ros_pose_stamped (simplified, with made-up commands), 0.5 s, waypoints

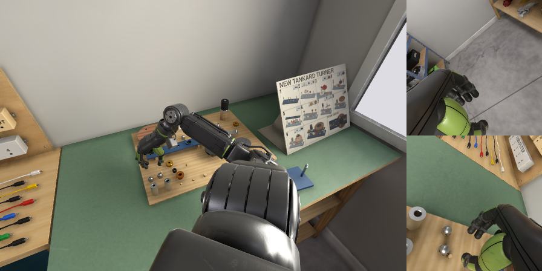R 390 -475 49, 0 -1 -100, 89 46 -1, 32, tips 15 23 124, 24 71 126, 6 70 126, -10 40 66, -22 39 60. L 222 533 284, 1 1 -100, -71 -71 -1, 41, tips 15 -19 124, 21 -75 125, 4 -75 125, -13 -75 121, -28 -76 109. Base. Head -70 40. Camera 49 -80 593, 26 -72 -64, -94 -34 0
right_pose: {position: {x: 0.3904, y: -0.4753, z: 0.0492}, orientation: {x: 0.518, y: 0.855, z: -0.005, w: 0.002}}
right_gripper: {position: 0.0320}
right_thumb: {thumb_x: 0.0149, thumb_y: 0.0234, thumb_z: 0.1243}
right_index: {index_x: 0.0240, index_y: 0.0706, index_z: 0.1255}
right_middle: {middle_x: 0.0060, middle_y: 0.0703, middle_z: 0.1255}
right_ring: {ring_x: -0.0096, ring_y: 0.0402, ring_z: 0.0657}
right_little: {little_x: -0.0217, little_y: 0.0390, little_z: 0.0595}
left_pose: {position: {x: 0.2224, y: 0.5326, z: 0.2842}, orientation: {x: -0.924, y: 0.383, z: -0.001, w: 0.003}}
left_gripper: {position: 0.0405}
left_thumb: {thumb_x: 0.0152, thumb_y: -0.0191, thumb_z: 0.1241}
left_index: {index_x: 0.0208, index_y: -0.0746, index_z: 0.1252}
left_middle: {middle_x: 0.0039, middle_y: -0.0747, middle_z: 0.1247}
left_ring: {ring_x: -0.0127, ring_y: -0.0748, ring_z: 0.1214}
left_little: {little_x: -0.0280, little_y: -0.0765, little_z: 0.1090}
base: {forward: 0.0000, left: 0.0000, turn_left: 0.000}
head: {pan: -1.220, tilt: 0.698}

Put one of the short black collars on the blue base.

right_pose: {position: {x: 0.3242, y: -0.5049, z: 0.0539}, orientation: {x: 0.305, y: 0.952, z: -0.005, w: 0.000}}
right_gripper: {position: 0.0323}
right_thumb: {thumb_x: 0.0149, thumb_y: 0.0234, thumb_z: 0.1247}
right_index: {index_x: 0.0237, index_y: 0.0712, index_z: 0.1252}
right_middle: {middle_x: 0.0060, middle_y: 0.0702, middle_z: 0.1256}
right_ring: {ring_x: -0.0097, ring_y: 0.0397, ring_z: 0.0655}
right_little: {little_x: -0.0215, little_y: 0.0389, little_z: 0.0595}
left_pose: {position: {x: 0.2217, y: 0.5322, z: 0.2845}, orientation: {x: -0.924, y: 0.383, z: -0.001, w: 0.003}}
left_gripper: {position: 0.0404}
left_thumb: {thumb_x: 0.0152, thumb_y: -0.0192, thumb_z: 0.1241}
left_index: {index_x: 0.0211, index_y: -0.0748, index_z: 0.1250}
left_ring: {ring_x: -0.0125, ring_y: -0.0746, ring_z: 0.1211}
left_little: {little_x: -0.0279, little_y: -0.0765, little_z: 0.1090}
base: {forward: -0.0001, left: -0.0001, turn_left: 0.000}
